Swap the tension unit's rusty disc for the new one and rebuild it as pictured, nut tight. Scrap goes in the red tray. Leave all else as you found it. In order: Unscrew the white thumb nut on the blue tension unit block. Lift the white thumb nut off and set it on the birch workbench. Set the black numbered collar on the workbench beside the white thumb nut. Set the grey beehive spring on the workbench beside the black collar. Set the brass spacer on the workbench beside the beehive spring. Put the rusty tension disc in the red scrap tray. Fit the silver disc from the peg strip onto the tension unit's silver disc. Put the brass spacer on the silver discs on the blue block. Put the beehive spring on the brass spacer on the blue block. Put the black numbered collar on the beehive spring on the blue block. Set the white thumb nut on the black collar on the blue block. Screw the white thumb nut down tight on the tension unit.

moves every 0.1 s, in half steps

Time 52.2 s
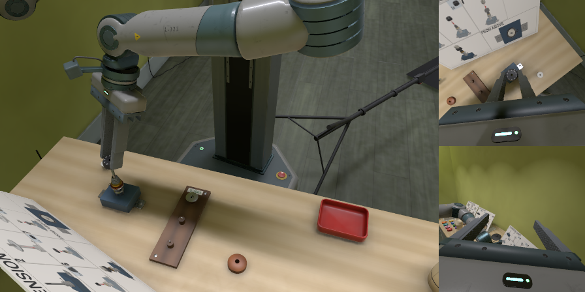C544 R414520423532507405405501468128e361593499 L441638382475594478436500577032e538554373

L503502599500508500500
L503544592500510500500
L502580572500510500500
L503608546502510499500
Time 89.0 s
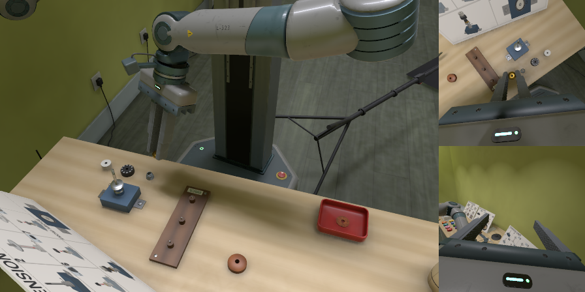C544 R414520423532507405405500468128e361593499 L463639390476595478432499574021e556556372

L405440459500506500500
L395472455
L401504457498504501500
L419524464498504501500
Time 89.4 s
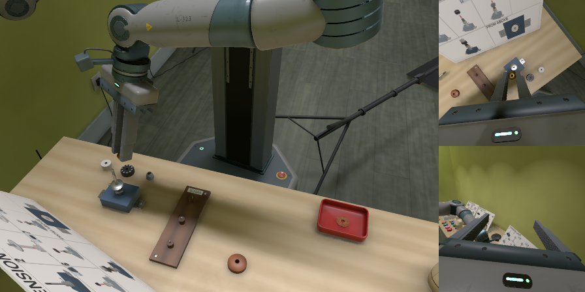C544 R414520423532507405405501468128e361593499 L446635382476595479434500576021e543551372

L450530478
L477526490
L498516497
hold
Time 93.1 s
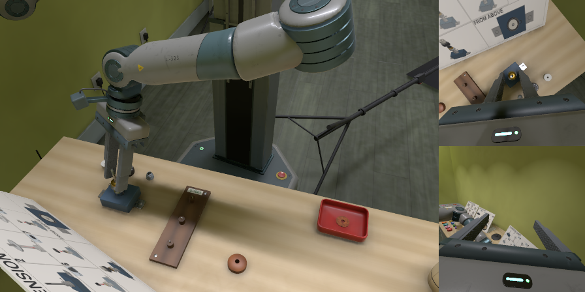C544 R414520423532507405405501468128e361593499 L441652380475595479435500576039e536562374

L503472500
L503454500
L505444504500500500505
L517436519
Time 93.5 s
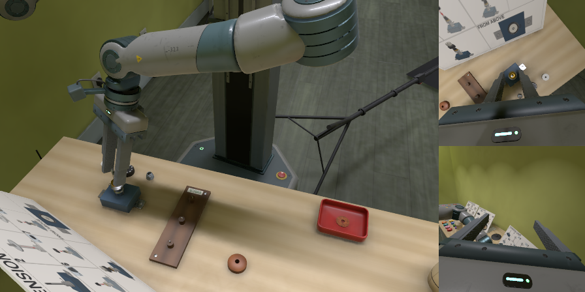C544 R414520423532507405405501468128e361593499 L441646380475595479435500576044e537558374

L533434540500502500500
L556458566
L571492582
L570546577500502500500
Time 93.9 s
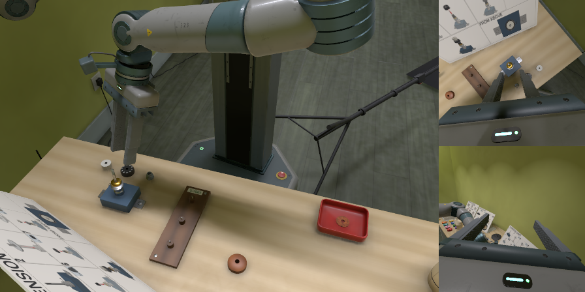C544 R414520423532507405405501468128e361593499 L448638389475594479436500577044e542554372

L555586561
L534608537502504499500
L516604521
L507576509
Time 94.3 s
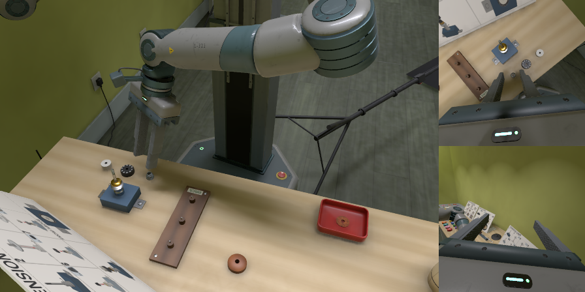C544 R414520423532507405405501468128e361593499 L455654397475595479437500578044e545565374

L504546505
hold
L503506500
hold
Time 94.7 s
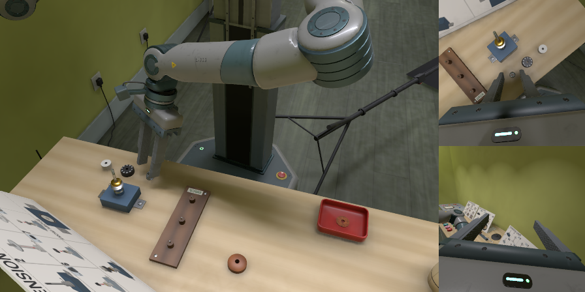C544 R414520423532507405405500468128e361593499 L455660397475595480437500578044e545569375

hold
hold
L501510502
L502522503
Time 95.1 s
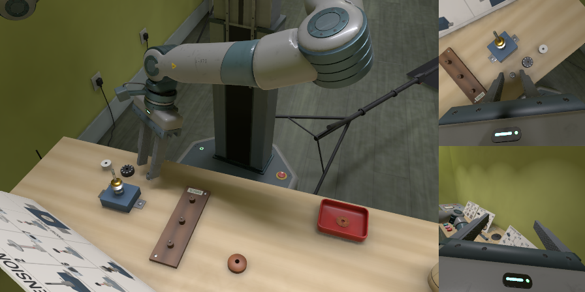C544 R414520423532507405405501468128e361593499 L455661397475595480437500578044e545569375

L502532503
L501530502
L503520500
L503510500
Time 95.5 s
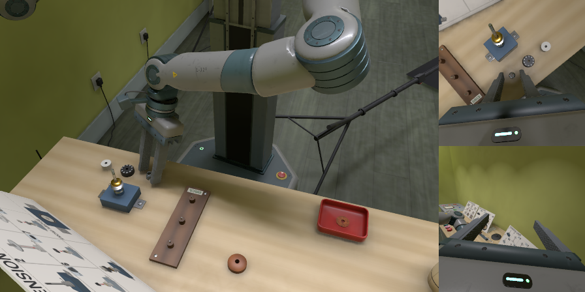C544 R414520423532507405405501468128e361593499 L455666397475595480437500578044e544573376

hold
hold
L503498500498500501464
hold
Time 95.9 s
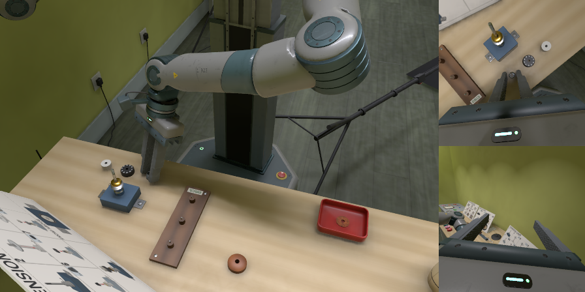C544 R414520423532507405405501468128e361593499 L455666397475594479437500578017e544573376

hold
hold
L501498502
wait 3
L503478500
L500452500
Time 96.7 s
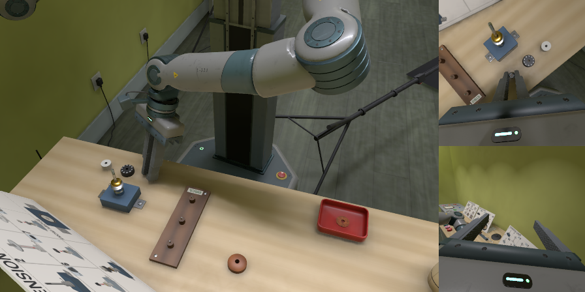C544 R414520423532507405405501468128e361593499 L455666397474594479437500578017e545573376

L498414497500498500500
L495386494
L489368486
L480366475502498499500
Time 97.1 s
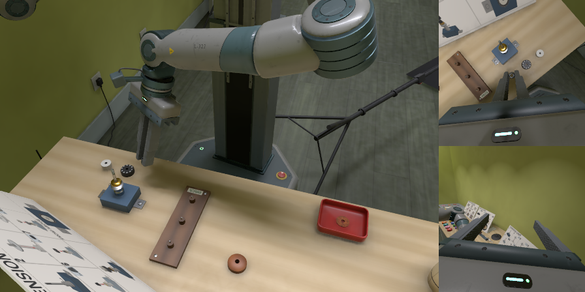C544 R414520423532507405405501468128e361593499 L455649396474594479437500577017e545562373

L460390452
L443422433
L435472426500498500500
L442508431
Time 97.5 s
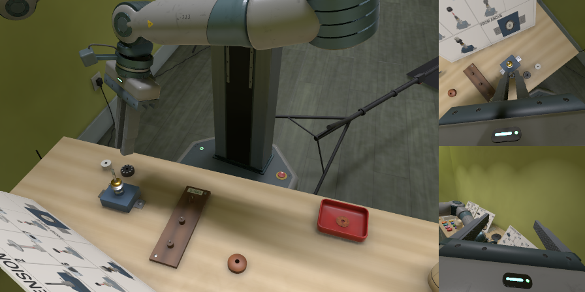C544 R414520423532507405405500468128e361593499 L446634386475595480436500577017e541551372

L463526455
L483526478
L498516494
hold
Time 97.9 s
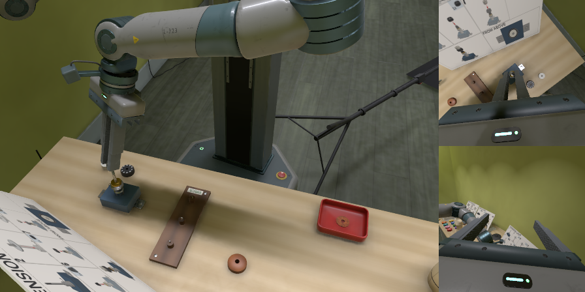C544 R414520423532507405405501468128e361592499 L441639380475595479435500576017e538554373

hold
hold
hold
L500502500
L500506500
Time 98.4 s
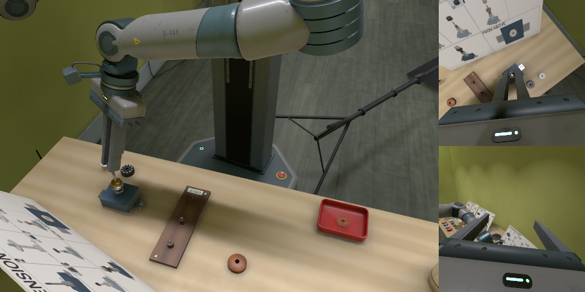C544 R414520423532507405405501468128e361593499 L441639380475595479435500576017e538554373

L501510502
L503514500
L503520500
L503528500
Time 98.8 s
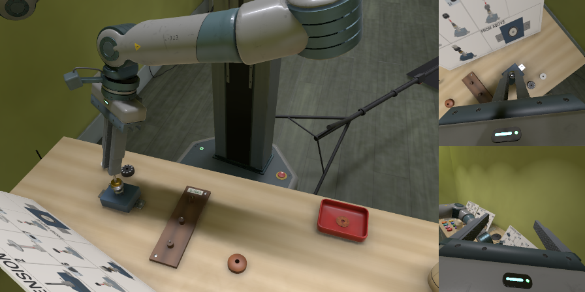C544 R414520423532507405405501468128e361593499 L441642380475595479436500576017e538556373

L501536502e495520504
L502540503e494522505
L501534502
L503526500
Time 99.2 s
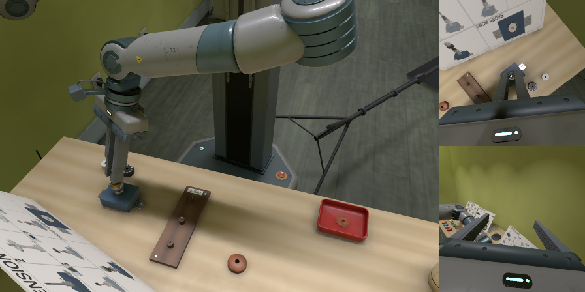C544 R414520423532507405405501468128e361592499 L441648380475595479436500576017e537559374

L503514500
hold
hold
L503500500500498500519
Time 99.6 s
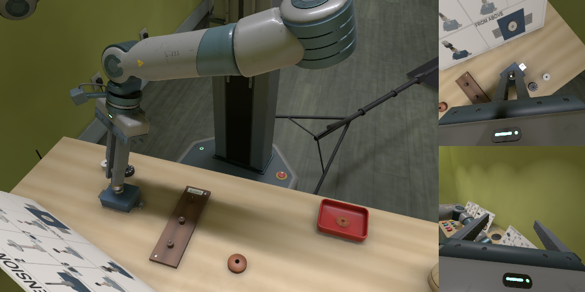C544 R414520423532507405405500468128e361593499 L441650380475594479436500576017e537560374

hold
hold
hold
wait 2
L501488502
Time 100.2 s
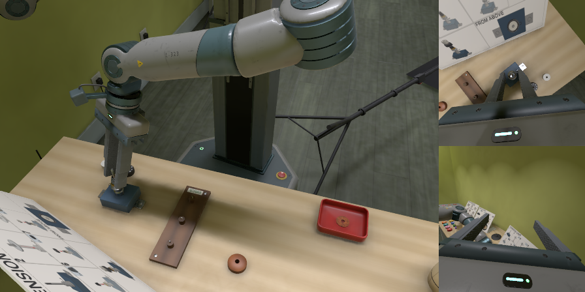C544 R414520423532507405405501468128e361593499 L441650380475595479435500576036e537561374

L501478502
L501464502
L504456505500502500522
L504444525500504500500
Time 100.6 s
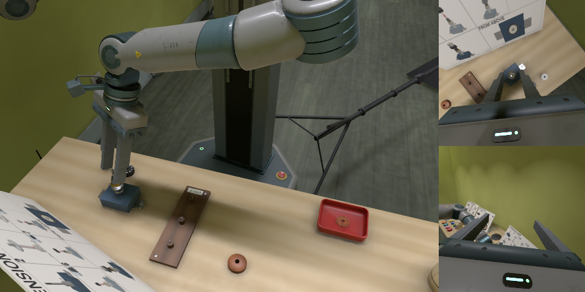C544 R414520423532507405405501468128e361593499 L441644381475595479435500576057e537558374

L504440550500508500500
L502460587500510500500
L500496608501512502500
L503550602500512500500
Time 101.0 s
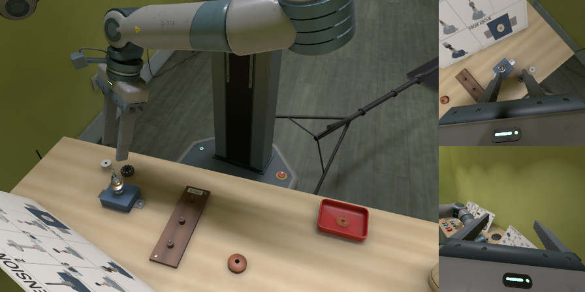C544 R414520423532507405405500468128e361593499 L441639394474594480440500580058e535554374

L503592576500510500500
L503612546500510500500
L503606523
L503576510501506502500
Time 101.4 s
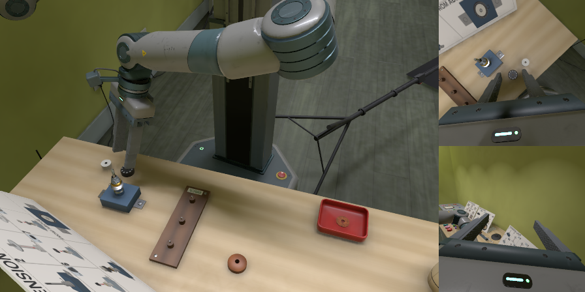C544 R414520423532507405405501468128e361593499 L441657402473594481444500583058e531566376

L504546505
hold
hold
hold
hold
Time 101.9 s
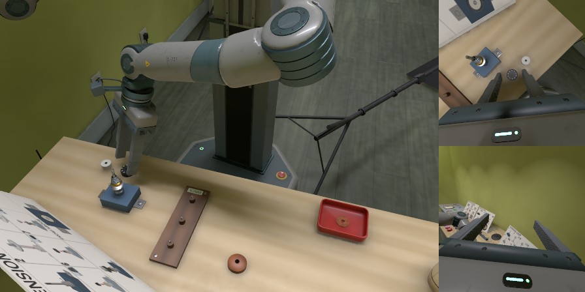C544 R414520423532507405405501468128e361593499 L441661402472594482445500583058e532570377

L501508502
L501518502
L501526502
L502526499
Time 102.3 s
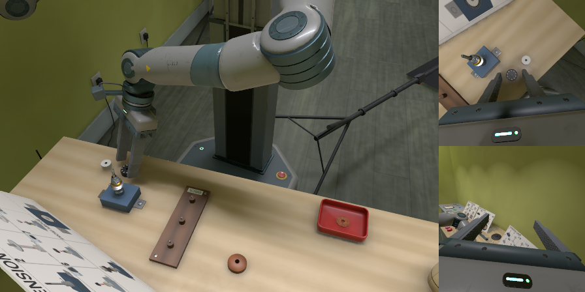C544 R414520423532507405405501468128e361593499 L441664402472594482445500583058e531572378

L502518499
hold
hold
hold
L503498500498500501465
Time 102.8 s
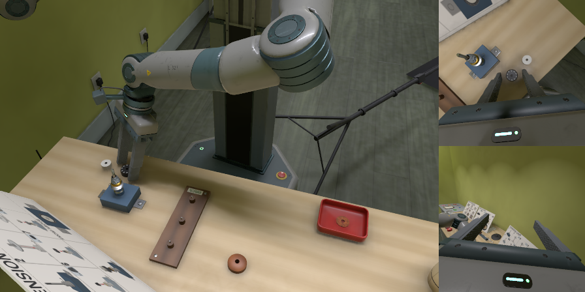C544 R414520423532507405405501468128e361593499 L441666402472594482445500583058e531573378

hold
hold
hold
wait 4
L503476500500498500500
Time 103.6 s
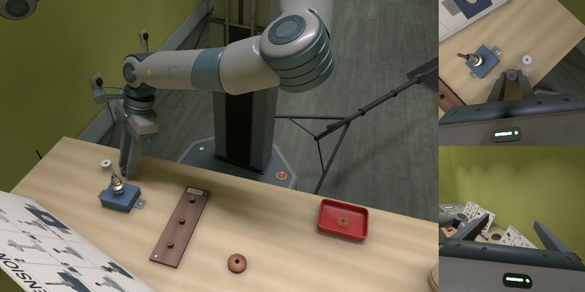C544 R414520423532507405405501468128e361593499 L441666402472594481445500583032e531573378

L503452500
L502414496500494500500
L501388492500494500500
L501368482500492500500
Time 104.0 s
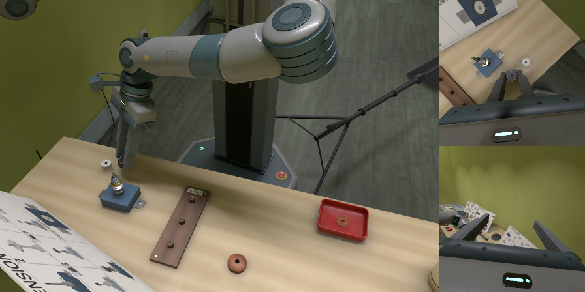C544 R414520423532507405405501468128e361593499 L441655401472594481443500582032e532567376

L503366468502490499500
L504390436502490499500
L503424409500490500500
L503472399500490500500
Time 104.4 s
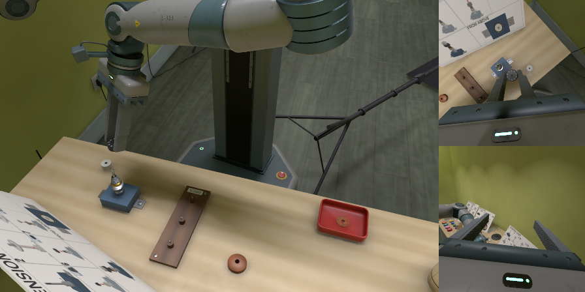C544 R414520423532507405405501468128e361593499 L441636393474594480438500579032e535553373

L503508409500490500500
L504526439
L502526470
L502516493
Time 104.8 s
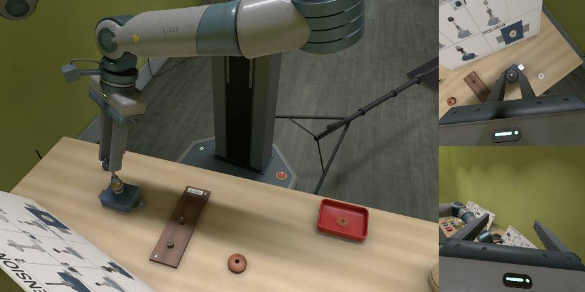C544 R414520423532507405405501468128e361593499 L441638380475595479435499576032e538554373

hold
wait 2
L503498500
hold
L503500500
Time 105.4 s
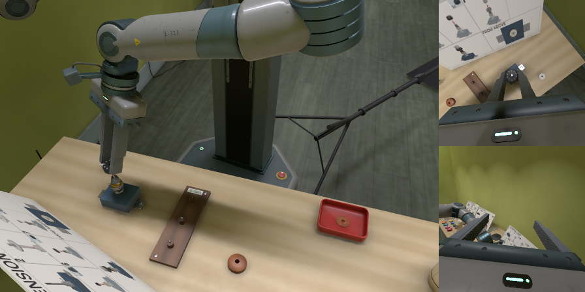C544 R414520423532507405405501468128e361593499 L441639380475594479435500576032e538555373

L503502500
L503506500
L503510500
L503516500
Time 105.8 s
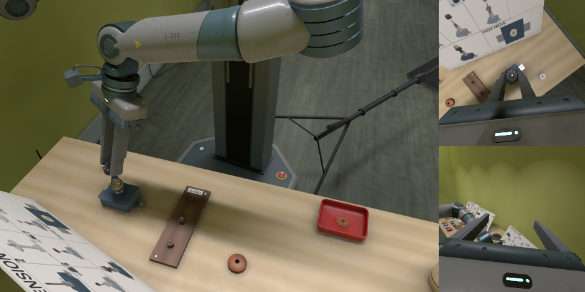C544 R414520423532507405405501468128e361593499 L441641380475594479435500576032e538555373

L502524503
L504528502
L501524502
L503516500498500501500
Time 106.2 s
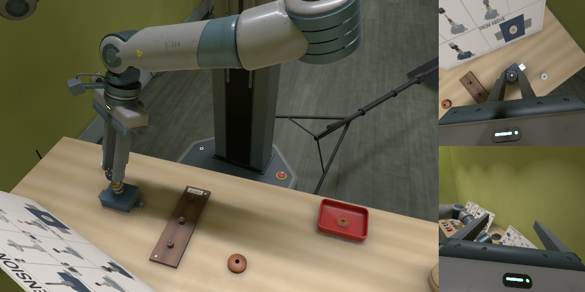C544 R414520423532507405405501468128e361593499 L441645380475594479435500576032e538558373

hold
hold
hold
hold
L501500502500500500518
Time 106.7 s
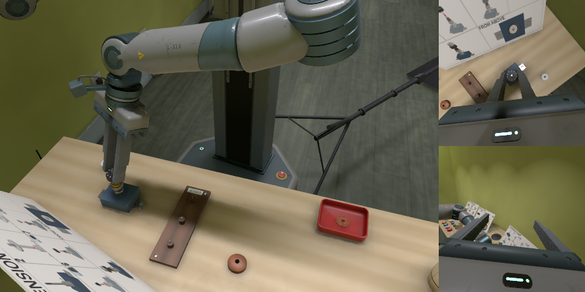C544 R414520423532507405405501468128e361593499 L441646380474594478435500576032e538559374

hold
hold
hold
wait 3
L503486500
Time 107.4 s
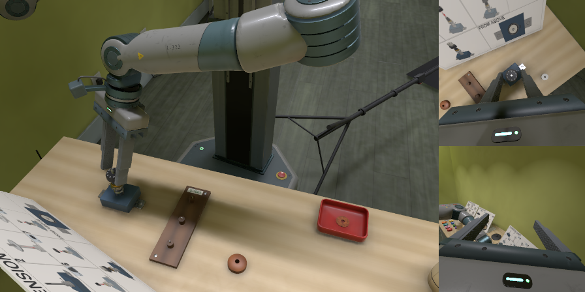C544 R414520423532507405405501468128e361593499 L441646380474594478435500576050e538559374

L502476503502498499500
L497460512505492496500
L489452529508482494503
L475454550514472492500e437476511
